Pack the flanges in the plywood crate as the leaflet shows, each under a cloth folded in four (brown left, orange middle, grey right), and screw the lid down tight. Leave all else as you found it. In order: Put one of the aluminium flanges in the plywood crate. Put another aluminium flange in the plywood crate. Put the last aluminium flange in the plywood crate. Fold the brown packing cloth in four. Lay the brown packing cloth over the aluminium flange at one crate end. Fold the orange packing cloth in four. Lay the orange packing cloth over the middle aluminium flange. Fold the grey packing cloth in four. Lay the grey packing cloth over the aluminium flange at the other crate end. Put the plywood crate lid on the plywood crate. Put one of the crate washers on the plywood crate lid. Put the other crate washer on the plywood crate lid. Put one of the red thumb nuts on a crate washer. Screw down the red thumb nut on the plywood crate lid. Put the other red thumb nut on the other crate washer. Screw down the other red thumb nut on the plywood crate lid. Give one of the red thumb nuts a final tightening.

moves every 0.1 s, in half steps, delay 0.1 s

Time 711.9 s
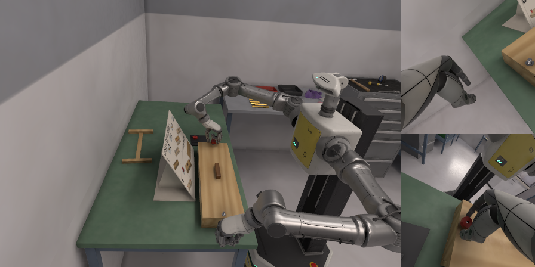C530 R533695560500600500599500484021t514524635i517578636m507547580r489543571e561631623 L538691389500600500600500502014t515471634i516428635m507453580r489457571e647635367

Rt501504500i500497500
Rt501506500i500494500
Rt501506500
Rt501506500i500494500
Rt500501500i500494500
Rt500504499i500496499
Rt501508497i501492497m500500498r500500498
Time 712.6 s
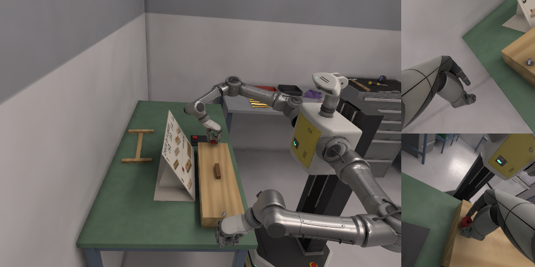C530 R533695560500600500599500484014t515529635i516572636m507547580r489543571e561631623 L538691389500600500600500502014t515471634i516428635m507453580r489457571e647635367

Rt501513496i501488496m500500496r500500497
Rt501512497r500500497
Rt501512497m500500497r500500497
Rt501512497m500500497r500500497
Rt501512497m500500497r500500497
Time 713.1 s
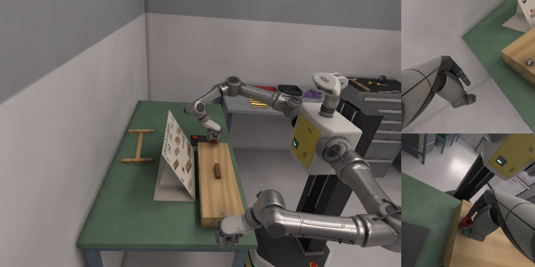C530 R533695560500600500599500484012t515531634i516571635m507547575r489544567e561631623 L538691389500600500600500502014t515471634i516428635m507453580r489457571e647635367

Rt501512497m500500497r500500497
Rt501512497m500500497r500501497
Rt501512497m500500497r500501497
Rt501512497m500500497
Rt501512497m500501498r500501498
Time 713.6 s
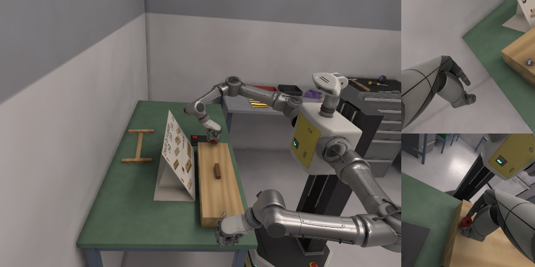C530 R533695560500600500599500484012t515531634i516571635m507547570r489545562e561631623 L538691389500600500600500502014t515471634i516428635m507453580r489457571e647635367

Rt501512497m500501498
Rt501512497m500501499r500501499
Rt501512497m500501499r499501499
Rt501512497
Rt501512497
R502498502500510500500t501512497
R502498502500522500500t501512497
R502498502500528500500t501512497
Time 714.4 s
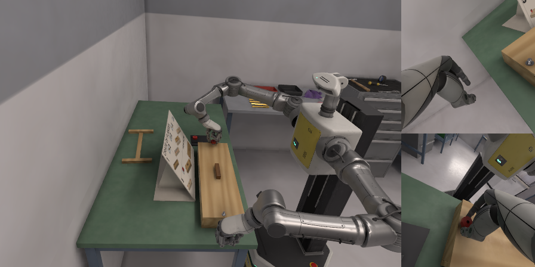C530 R533695560500600500598500479013t515531634i516571635m507549568r488546560e561631625 L538691389500600500600500502014t515471634i516428635m507453580r489457571e647635367

R502498502498530500500t501512497
R502498502498532500500t501512497
R502498502500532500500t501512497
R502498502500532500500t501512497
R502498502498530502500t501512497
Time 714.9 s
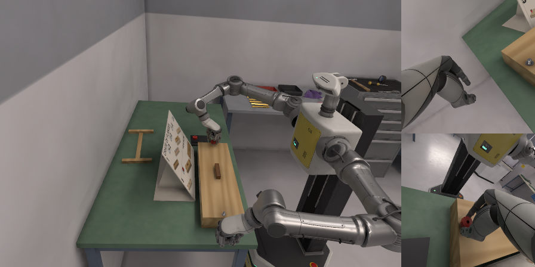C530 R533695560500600501588500452013t515531634i516571635m507549568r488546560e565632631 L538691389500600500600500502014t515471634i516428635m507453580r489457571e647635367

R502498502498530502500t501512497
R502498502498532500500t501511497
R502498502500532500500t501512497
R502498502500530500500t501511497
R502498502498530500500t501512497
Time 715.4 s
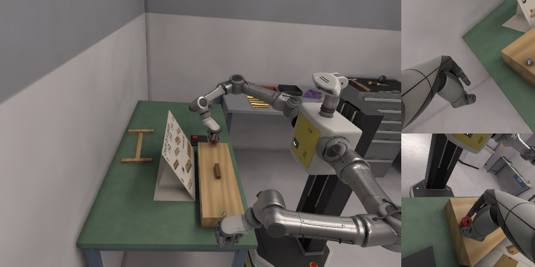C530 R533695560500600501570501429013t515531634i516572635m507549568r488546560e569631637 L538691389500600500600500502014t515471634i516428635m507453580r489457571e647635367

R502498502498532500500t501511497
R502498502500532500500t501512497
R502498502500530502500t501511497
R502498502498530502500t501512497
R502498502498530500500t501511497
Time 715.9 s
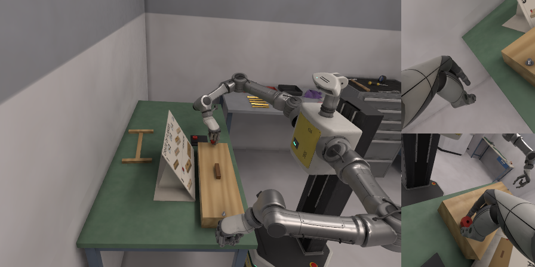C530 R533695560500600501547501412013t515531634i516571635m507549568r488546560e575630643 L538691389500600500600500502014t515471634i516428635m507453580r489457571e647635367

R502498502500524500500t501512497
Rt501511497
Rt501511497
Rt501511497
Rt501512497
R502498502498512500500t501512497
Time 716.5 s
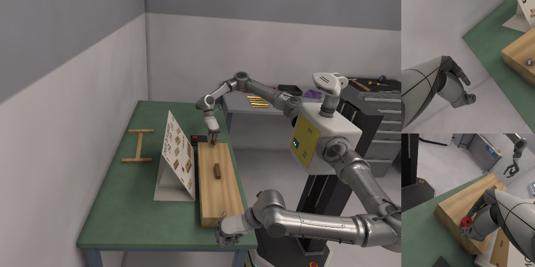C530 R533695560500600500535501406013t515531634i516571635m507549568r488546560e576629645 L538691389500600500600500502014t515471634i516428635m507453580r489457571e647635367

R502498502498530500500t501511497
R502498502500542500500t501511497
R502498502500546502500t501511497
R502498500500548502500t501511497
R502498502500548500500t501512497
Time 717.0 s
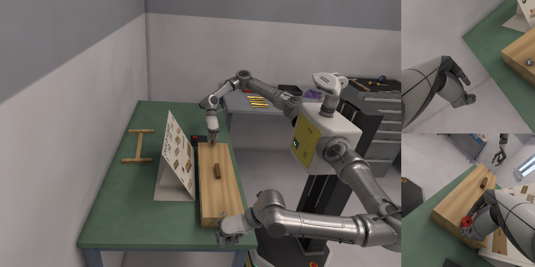C530 R533695560500600500503500400013t515531634i516572635m507549568r488546560e582626650 L538691389500600500600500502014t515471634i516428635m507453580r489457571e647635367

R502498502498534500500t501512497
Rt501512497
R502498502500504500500t501512497
Rt501512497
Rt501511497
